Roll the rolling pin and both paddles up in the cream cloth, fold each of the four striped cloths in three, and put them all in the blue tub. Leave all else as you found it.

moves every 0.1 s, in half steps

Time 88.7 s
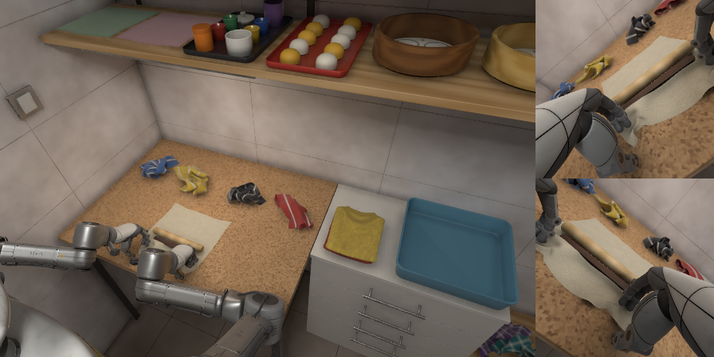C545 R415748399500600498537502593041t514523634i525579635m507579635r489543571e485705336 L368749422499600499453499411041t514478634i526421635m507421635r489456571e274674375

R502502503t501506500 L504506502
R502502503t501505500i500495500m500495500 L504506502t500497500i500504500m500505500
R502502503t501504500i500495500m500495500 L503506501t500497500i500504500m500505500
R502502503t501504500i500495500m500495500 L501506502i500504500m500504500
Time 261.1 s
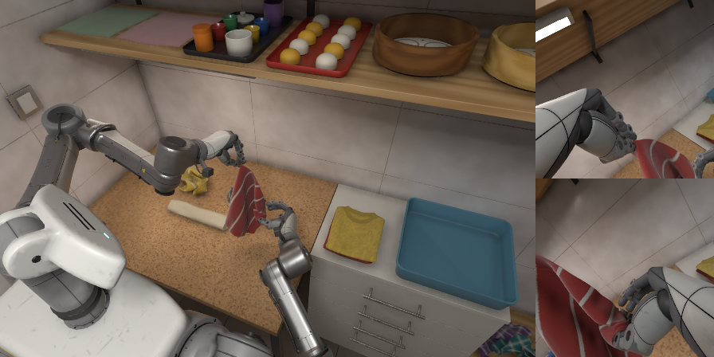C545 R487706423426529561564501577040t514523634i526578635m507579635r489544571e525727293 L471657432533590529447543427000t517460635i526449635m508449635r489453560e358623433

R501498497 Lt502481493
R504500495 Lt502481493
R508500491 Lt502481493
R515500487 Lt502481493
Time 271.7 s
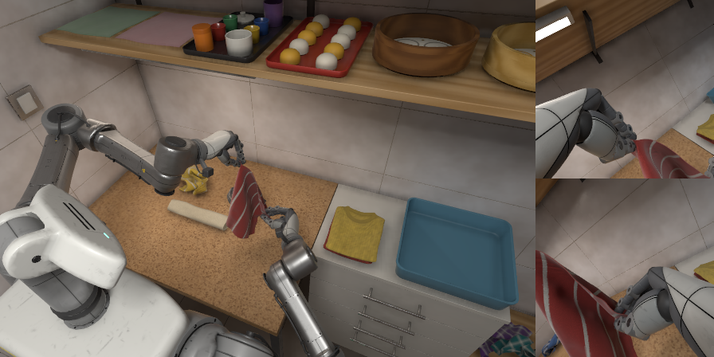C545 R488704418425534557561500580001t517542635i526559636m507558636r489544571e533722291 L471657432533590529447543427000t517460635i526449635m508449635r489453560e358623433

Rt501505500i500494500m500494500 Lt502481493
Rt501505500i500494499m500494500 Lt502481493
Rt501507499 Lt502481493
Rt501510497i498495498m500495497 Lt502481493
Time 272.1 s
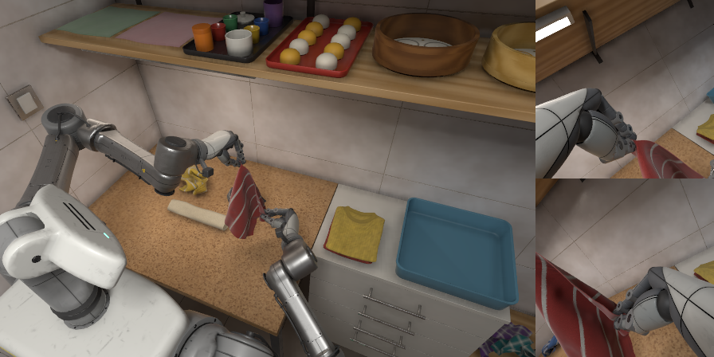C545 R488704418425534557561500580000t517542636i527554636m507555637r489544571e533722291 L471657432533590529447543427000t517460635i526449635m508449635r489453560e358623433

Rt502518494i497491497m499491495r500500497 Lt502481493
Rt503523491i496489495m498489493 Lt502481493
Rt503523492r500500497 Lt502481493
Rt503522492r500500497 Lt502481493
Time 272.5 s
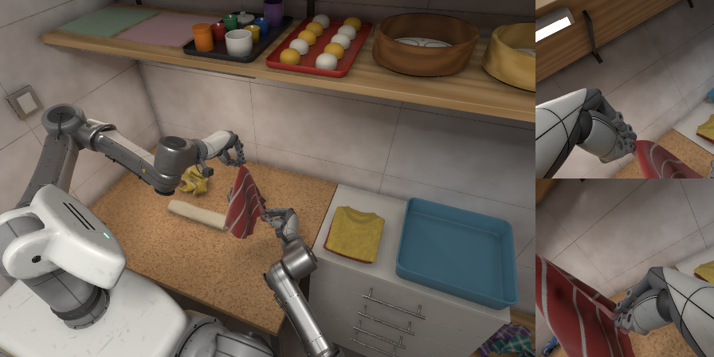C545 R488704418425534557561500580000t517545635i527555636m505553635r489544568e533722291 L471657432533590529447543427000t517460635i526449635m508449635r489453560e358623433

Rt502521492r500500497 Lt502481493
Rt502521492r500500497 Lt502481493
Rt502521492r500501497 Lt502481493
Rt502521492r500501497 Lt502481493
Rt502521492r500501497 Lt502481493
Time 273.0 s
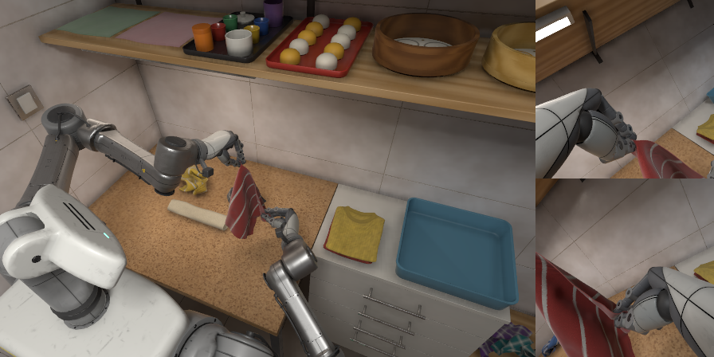C545 R488704418425534557561500580000t517545635i527555636m505553635r489545563e533722291 L471657432533590529447543427000t517460635i526449635m508449635r489453560e358623433

Rt502521492r500501497 Lt502481493
Rt502521492 Lt502481493
Rt502521492r500501499 Lt502481493
Rt502521492 Lt502481493
R502496496499500498500t502521492 L496500498t502481493
R508494493499498494500t502521492 L495504496t502481493
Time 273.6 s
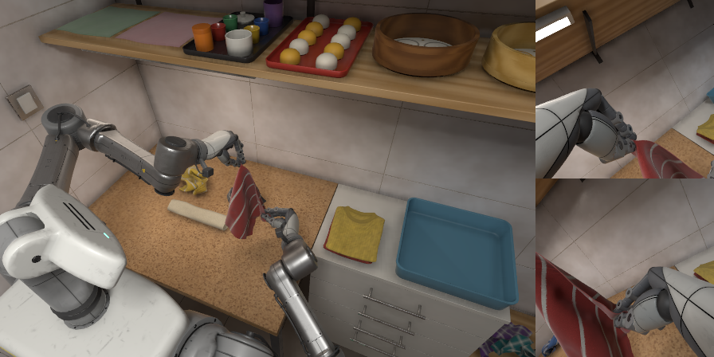C545 R488704418425534557561500580000t517545635i527555636m505553635r489546560e533722291 L471657432533590529447543427000t517460635i526449635m508449635r489453560e357623433

R515490489498494488500t502521492 L493510495497500499500t502481493e493504499
R521488488496492481500t502521492 L491514496t502481493e488504500
R524484486495490475500t502521492 L488516495496500498500t502481493
R526480485494490473500t502521492 L487520494496500498500t502481493
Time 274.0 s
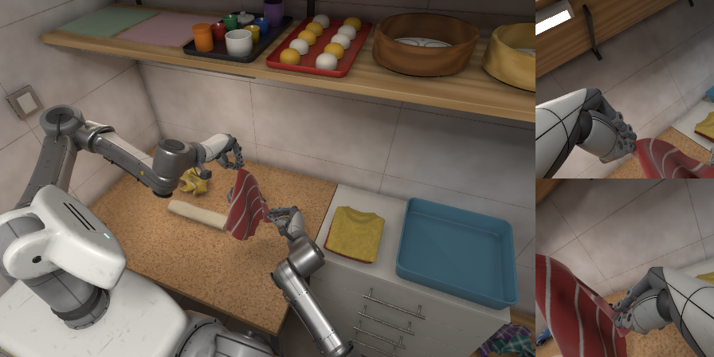C545 R492702415428545552556495583000t518545635i527555636m505553635r489546560e543714291 L469660432534590527448542426000t517460635i526449635m508449635r489453560e356624433

R526480485493490472500t502521492 L487524494495500498500t502481493
R523478484495490471500t502521492 L487524494495500498500t502481493
R522476485495492471500t502521492 L488524495496500498500t502481493
R522476485495494471500t502521492 L486524496496500498500t502481493
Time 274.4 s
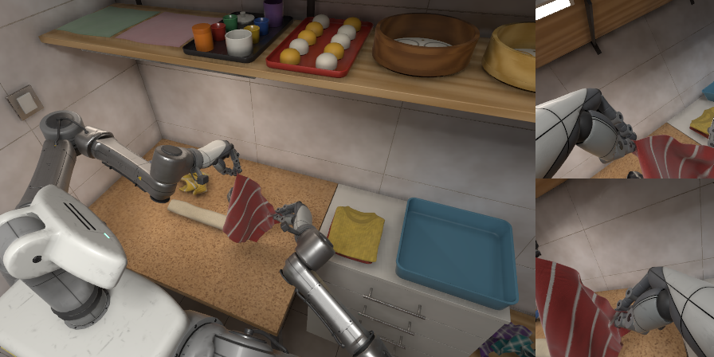C545 R498699412435561546549487586000t518545635i527555636m505553635r489546560e555701292 L467665431535590524448540425000t517460635i526449635m508449635r489453560e353628433

R518478487495494471500t502521492 L485526494495500498500t502481493
R516478488496496472500t502521492 L485526494495500498500t502481493
R514476488496498472500t502521492e530446517 L488526495t502481493
R512474489497498470500t502521492 L488526495496500498500t502481493
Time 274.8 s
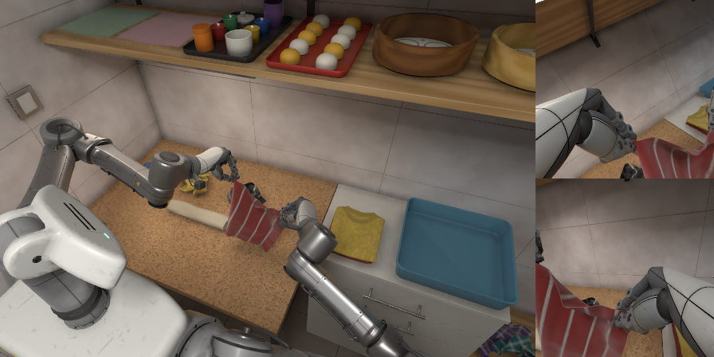C545 R502696410446573542544481588000t518545635i527555636m505553635r489546560e562690294 L465670430536591521449539423000t517459635i526449635m508449635r489453560e350633433

R510474490497498470500t502521492 L488528495495500498500t502481493
R510474490497498470500t502521492m501491496 L488528495495498498500t502481493e492518498
R510472490498498469500t502521492 L488528495495498498500t502481493e490518499
R508472491498498469500t502521492 L487530494t502481493e488522500
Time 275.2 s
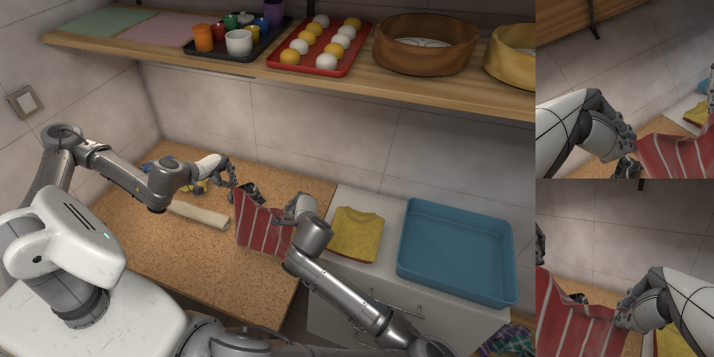C545 R505691408463584540538474589000t518545635i527555636m506553635r489546560e567681298 L463676429537591519450537422000t517459635i526449635m508449635r489453560e348637433

R506474490498498471500t502521492m500491495 L488528495496500498500t502481493e486524496
R502476492499500473500t502521492 L490526494496500498500t502481493
R501478493501500477500t502521492 L491524496t502481493
R502480495501500481500t502521492 L494518497497500499500t502481493
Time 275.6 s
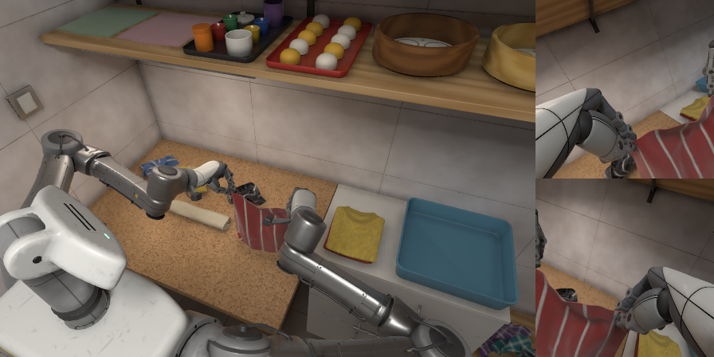C545 R507686407482590539531467589000t518545635i527555636m508553636r489546560e568675302 L461683428538591516450535421000t517459634i526449635m508449635r489453560e345642432

R501488497500500488500t502521492i496488496 L495512496t502481493
R499494498t502521492 Lt502481493
Rt502521492 Lt502481493
Rt502521492 Lt502481493
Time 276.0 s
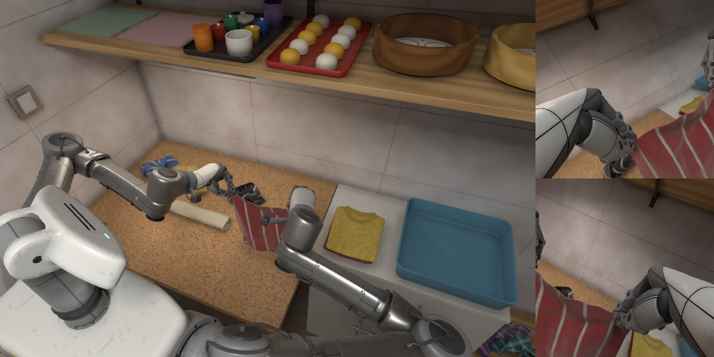C545 R508685406487591539529466589000t517545635i528554636m508553636r489546560e569673304 L460684428538591515450534420000t517459634i526449635m508449635r489453560e345643432

Rt502521492 Lt502481493
Rt502521492 Lt502481493
Rt502521492 Lt502481493
Rt502521492 Lt502481493
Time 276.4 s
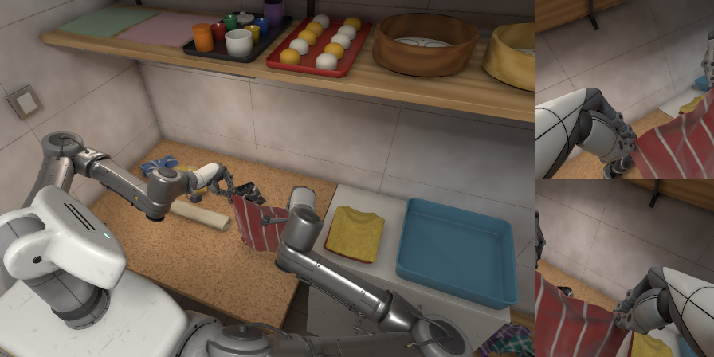C545 R508685406487591539529466589000t517545635i528554636m508553636r489546560e569673304 L460684428538591515450534420000t517459634i526449635m508449635r489453560e345643432

Rt502521492 Lt502481493
Rt502521492 Lt502481493
Rt502521492 Lt502481493
Rt502521492 Lt502481493
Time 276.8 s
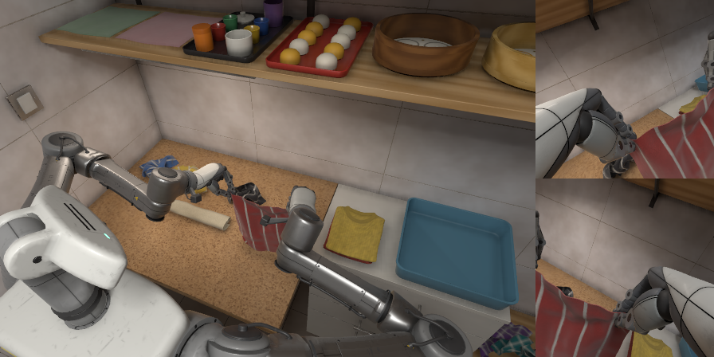C545 R508685406486591539529466589000t517545635i528554636m508553636r489546560e569673304 L460684428538591515450534420000t517459634i526449635m508449635r489453560e345643432

Rt502521492 Lt502481493
Rt502521492 Lt502481493
Rt502521492 Lt502481493
Rt502521492 Lt502481493
R489496501501498497500t502521492e484542512 L496502498t502481493
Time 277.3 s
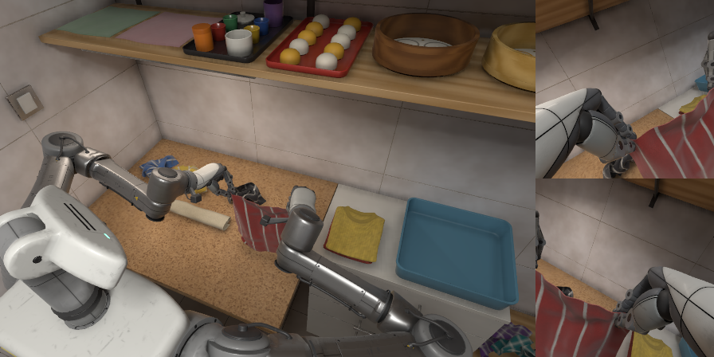C545 R508685406486591539529466589000t517545635i528554636m508553636r489546560e569673304 L460684428538591515450534420000t517459634i526449635m508449635r489453560e345643432

R482500501501496497500t502521492e424646532 L494508494498498501500t502481493
R495516487496498500500t502521492e367716529 L492516491495498503500t502481493
R507534480490502503500t502521492e378672512 L492526491493500504500t502481493
R506540487489502504500t502521492e435580498 L495532496491500505500t502481493
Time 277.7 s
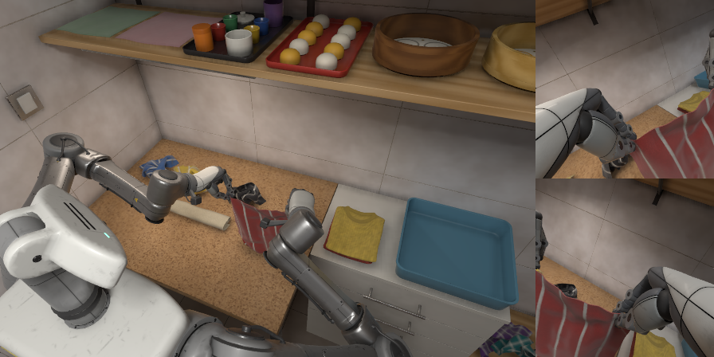C545 R507688405485592536528469591000t517545635i528554636m508553636r489546560e549705308 L459688427537592513450531419000t517459634i526449635m508449635r489453560e345645432

R506538506489502501500t502521492e479522500 L504536507491500505500t502481493
R511538519488500502500t502521492 L509538520490500506500t502481493
R514538529488500502500t502521492 L514538529490500506500t502481493
R514536533490500503500t502521492 L514536533490500506500t502481493
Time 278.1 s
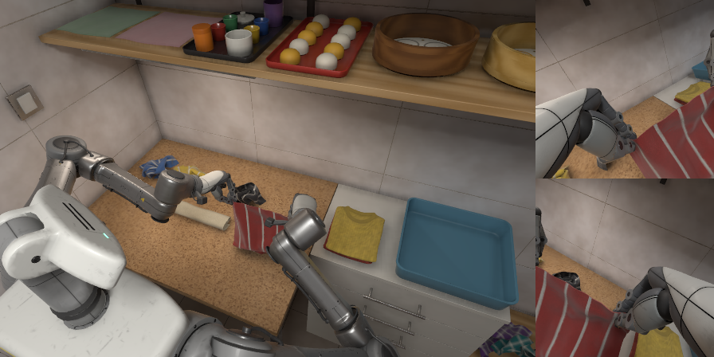C545 R509696408483594528529477593000t517545635i528554636m508553636r489546560e547707308 L461696430533594506449523417000t517459634i526449635m508449635r489453560e346647432

R514534533490502503500t502521492 L514534533491500505500t502481493
R513534532490502503500t502521492 L513534532491500505500t502481493e518504504
R513534532492500502500t502521492 L513534532494500506500t502481493e516502505
R514532533494500501500t502521492 L514532533493500504500t502481493e518506504
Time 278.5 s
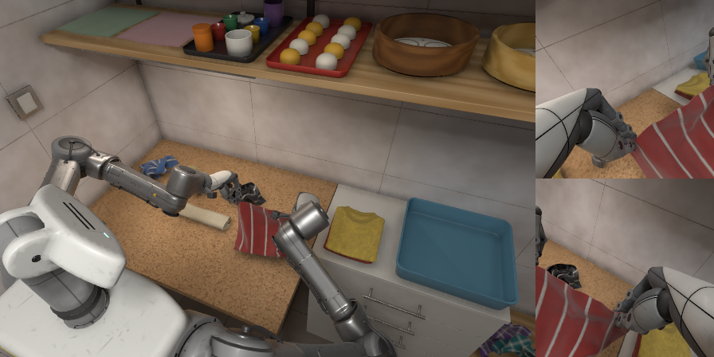C545 R512703414481596522530484594000t518545635i528554636m508553636r489546560e546707312 L463703436529596500448516416000t517459634i526449635m508449635r489453560e349648433

R516532532494500501500t502521492 L514530533493500504500t502481493e518508504
R516532532494500501500t502521492 L514530533495500503500t502481493e518508504
R514532533493500504500t502521492 L514532533495500503500t502481493
R514530533493500504500t502521492 L514532533495500503500t502481493
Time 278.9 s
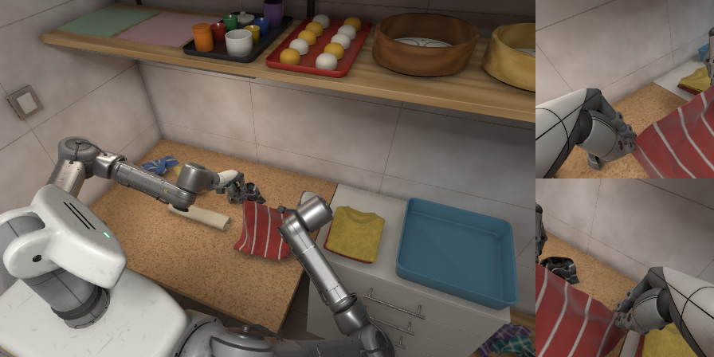C545 R515711422479596516530490595000t518545635i528554636m508553636r489546560e545707315 L467711444526596495448510415000t517459634i526449635m508449635r489453560e352649433

R514530533494500501500t502521492 L516532532493498504500t502481493
R516532532494502501500t502521492 L514530533495498503500t502481493
R515530535496502500500t502521492 L515530535495500503500t502481493
R515530535496500500500t502521492 L514530533497500502500t502481493
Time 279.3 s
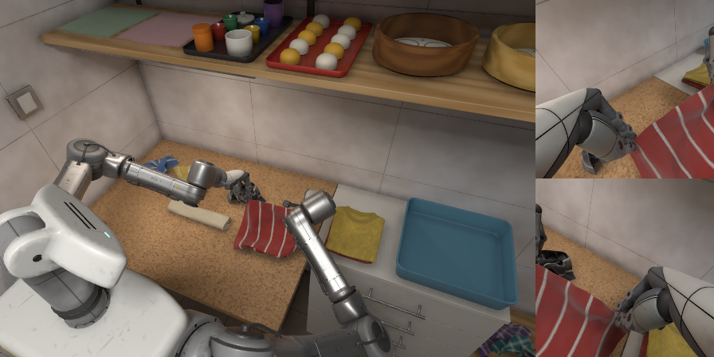C545 R519718429478597512530495595000t518545635i528554636m508553636r489546560e544706320 L470718452524597491448505415000t517459634i526449635m508449635r489453560e357652434

R516530532497500502500t502521492 L515528535497500502500t502481493
R516530532497500502500t502521492 L515530535t502481493
R515528535t502521492 L515528535498500501500t502481493e531508503
R515528535t502521492 L514530533498500501500t502481493
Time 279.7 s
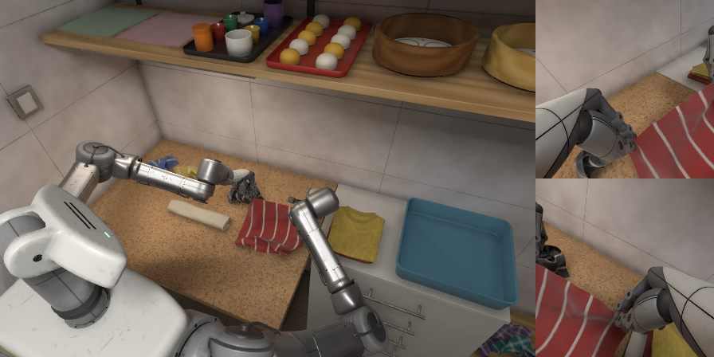C545 R522724436477597509530498595000t518545635i528554636m508553636r489546560e542705325 L473724458522597489448502415000t517459634i526449635m508449635r489453560e362654434

R515528535498502501500t502521492 L515528535498500501500t502481493
R514528533t502521492 L516528532t502481493
R513526532t502521492 L513524532t502481493
R513522527499500498500t502521492 L511522528500498500500t502481493
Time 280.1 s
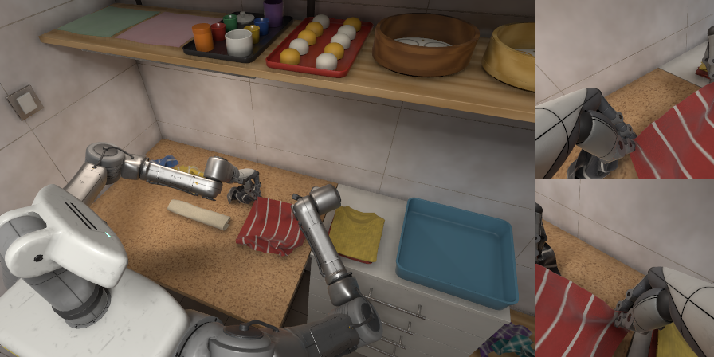C545 R525731444476597507530500595000t518545635i528554636m508553636r489546560e540704330 L477731466521597487448500415000t517459634i526449635m508449635r489453560e368657434

R510516522t502521492 L508516523t502481493
R507512517t502521492 L509512516t502481493
Rt502521492 Lt502481493
Rt502521492 Lt502481493
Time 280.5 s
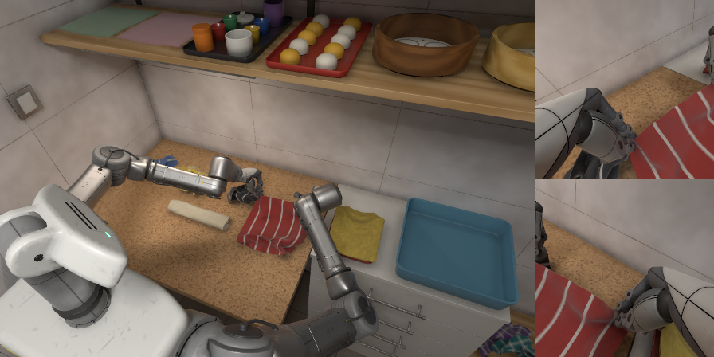C545 R527734448477597507530501595000t518545635i528554636m508553636r489546560e539704333 L479734470521597487448500414000t517459634i526449635m508449635r489453560e371658434

Rt502521492 Lt502481493
Rt502521492 Lt502481493
Rt502521492 Lt502481493
Rt502521492 Lt502481493
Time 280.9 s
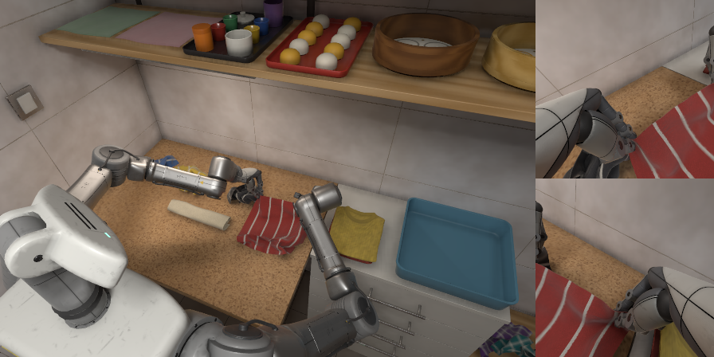C545 R527734448477597507530500595000t518545635i528554636m508553636r489546560e539704333 L479734470522597487448500414000t517459634i526449635m508449635r489453560e371659434

Rt502521492 Lt502481493
R498496497t502521492 L498496497t502481493
R497486490t502521492 L494488490t502481493
R495476482503500501500t502521492 L490476483t502481493
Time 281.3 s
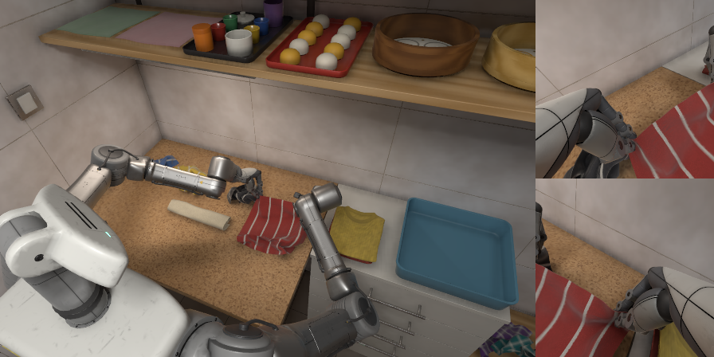C545 R527732447477597507530500595000t518545635i528554636m508553636r489546560e539704333 L478733469521597487448500414000t517459634i526449635m508449635r489453560e371658434

R491464473t502521492 L486464476502502499500t502481493e486478503
R487456466503500501500t502521492 L484456468t502481493e480468505
R485450461502500499500t502521492 L480450461503502501500t502481493e474468503
R482450455503500498500t502521492 L478448457502500499500t502481493
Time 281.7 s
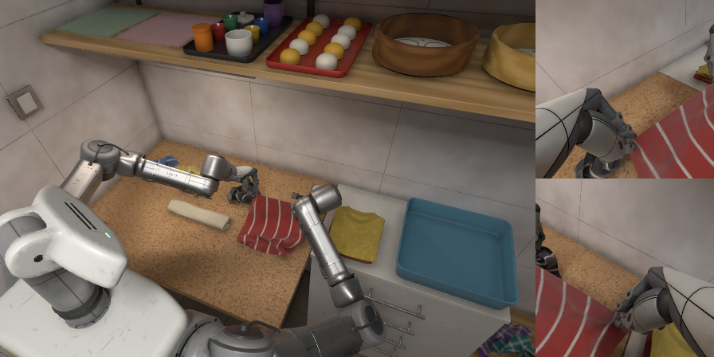C545 R525724440477597510530498595000t518545635i528554636m508553636r489546560e542704328 L475724463522597489448502415000t517459634i526449635m508449635r489453560e365653435

R482446455504500500500t502521492 L478446457503500498500t502481493
R481448454503500501500t502521492 L479448455503500498500t502481493
R481446454503500501500t502521492 L478448453503502498500t502481493
R479448455503500498500t502521492 L478448453503502498500t502481493
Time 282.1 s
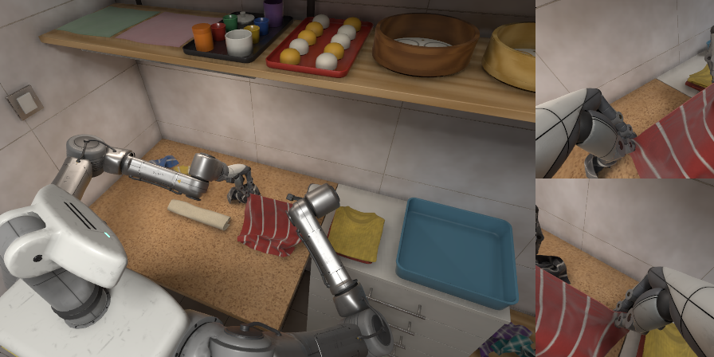C545 R521713431478597513531494595000t518545635i528554636m508553636r489546560e544704323 L471713454524597492447506415000t517459634i526449635m508449635r489453560e358649434

R478448453505500497500t502521492 L478450453503500498500t502481493e478470498
R477448451506500499500t502521492 L480450452503500498500t502481493
R477450451506498499500t502521492 L477450451505500497500t502481493
R479452450504498500500t502521492 L476452449505500497500t502481493
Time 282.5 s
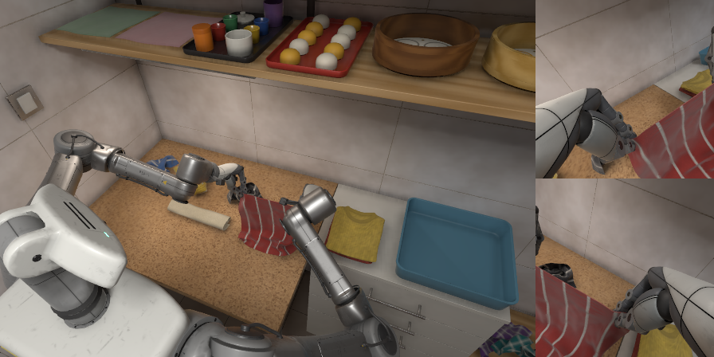C545 R516703421479596518530489595000t518545635i528554636m508553636r489546560e546704318 L466703444526596496448510415000t517459634i526449635m508449635r489453560e352643434

R478454448505500497500t502521492 L476452449505500497500t502481493
R475454448506500499500t502521492 L478454448505500497500t502481493
R475456448506500499500t502521492 L477458447507502496500t502481493
R477460447506500499500t502521492e503498494 L475460448505502497500t502481493e484482495
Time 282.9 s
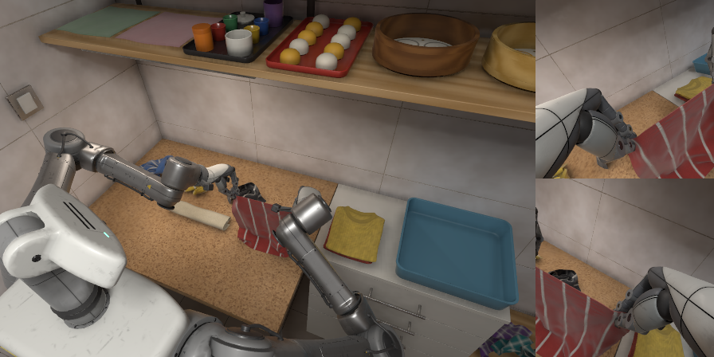C545 R512694411481595523531484594000t518545635i528554636m508553636r489546560e548704314 L461694434529596500448516416000t517459634i526449635m508449635r489453560e347641432

R476464449505500497500t502521492e511494487 L476464449505500497500t502481493e486480496
R478470453503500498500t502521492 L479470455505500497500t502481493
R482476464503498498500t502521492e495508498 L484478463503500498500t502481493
R487482473503498498500t502521492e427566530 L487484473502500499500t502481493
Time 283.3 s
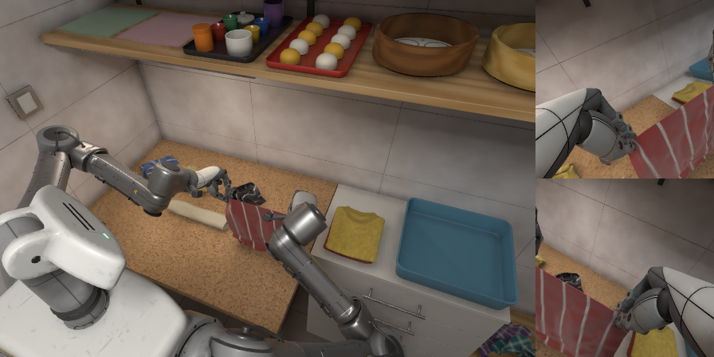C545 R508688402483595526530480593000t517545635i528554636m508553636r489546560e549704312 L458688425531595503449519416000t517459634i526449635m508449635r489453560e345638432

R491490484t502521492e412572536 L493490483t502481493
Rt502521492e446540522 Lt502481493
Rt502521492 Lt502481493
Rt502521492 Lt502481493
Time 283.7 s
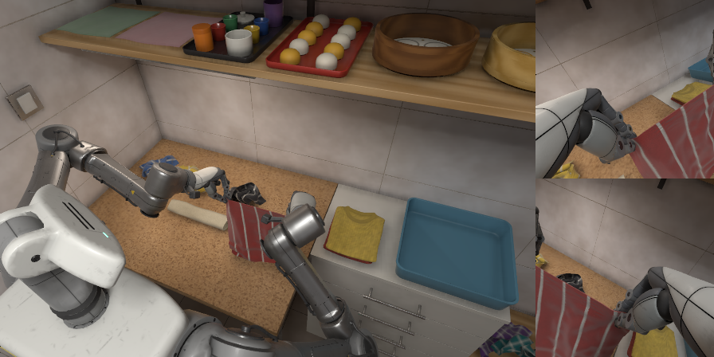C545 R507688401482595526530479593000t517545635i528554636m508553636r489546560e537713316 L457687425531595503449519416000t517459634i526449635m508449635r489453560e345637432

Rt502521492 Lt502481493
Rt502521492 Lt502481493
Rt502521492 Lt502481493
Rt502521492 Lt502481493
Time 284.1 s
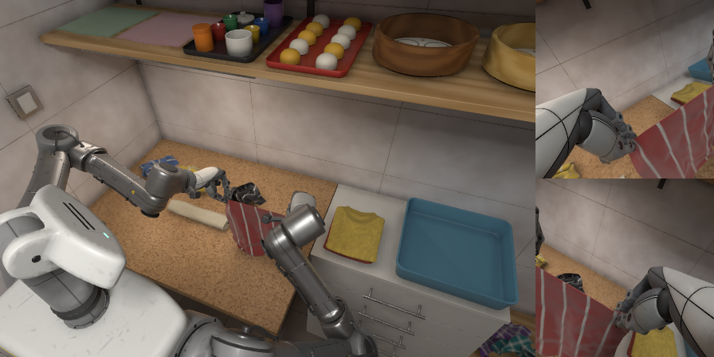C545 R507687401482595526530480593000t517545635i528554636m508553636r489546560e538713316 L457687424531595503449519416000t517459634i526449635m508449635r489453560e345637432

Rt502521492 Lt502481493
Rt502521492 Lt502481493
Rt502521492 Lt502481493
Rt502521492 Lt502481493
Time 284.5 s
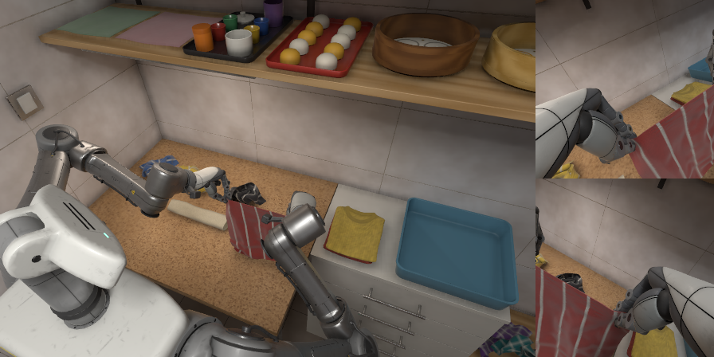C545 R507688401482595526530480593000t517545635i528554636m508553636r489546560e538713316 L457687424531595503449519416000t517459634i526449635m508449635r489453560e345637432

Rt502521492 Lt502481493
Rt502521492 Lt502481493
Rt502521492 Lt502481493
Rt502521492 Lt502481493
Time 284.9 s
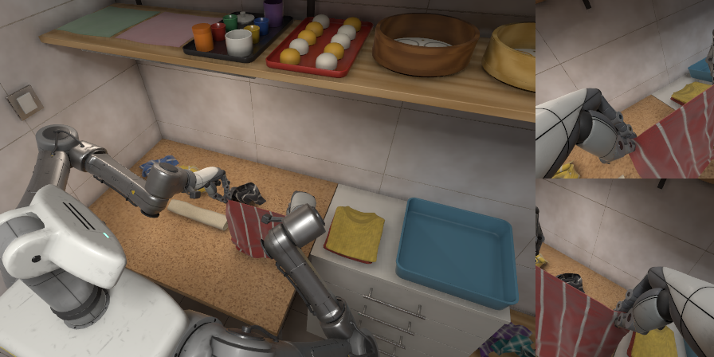C545 R507688401482595526530480593000t517545635i528554636m508553636r489546560e538713316 L457687424531595503449519416000t517459634i526449635m508449635r489453560e345637432

Rt502521492 Lt502481493
Rt502521492 Lt502481493
Rt502521492 Lt502481493
Rt502521492 Lt502481493
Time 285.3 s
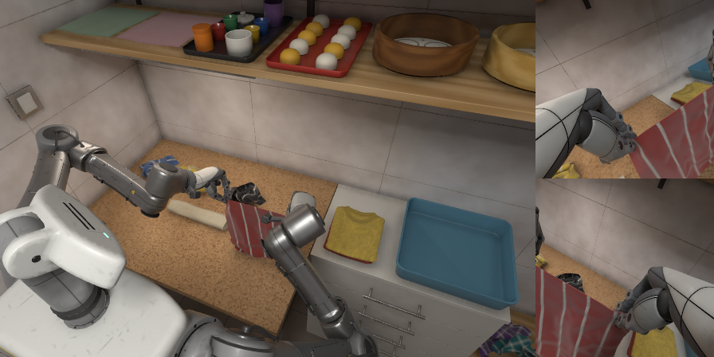C545 R507688401482595526530480593000t517545635i528554636m508553636r489546560e538713316 L457687424531595503449519416000t517459634i526449635m508449635r489453560e345637432

Rt502521492 Lt502481493
Rt502521492 Lt502481493
Rt502521492 Lt502481493
Rt502521492 Lt502481493
